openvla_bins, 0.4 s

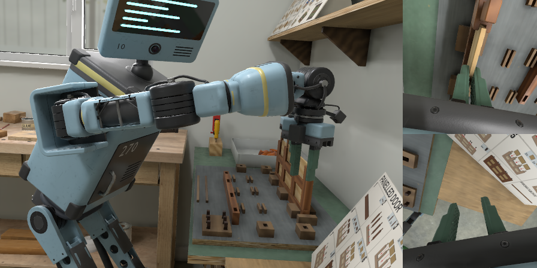R 233 90 859, -6 98 18, 57 18 -80, 35. L 350 58 1416, -6 98 19, -100 -6 -1, 5. Base. Camera 504, 6 -98 -18

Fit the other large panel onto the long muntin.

128 128 128 128 128 128 82 127 136 130 128 128 128 0 128 128 128
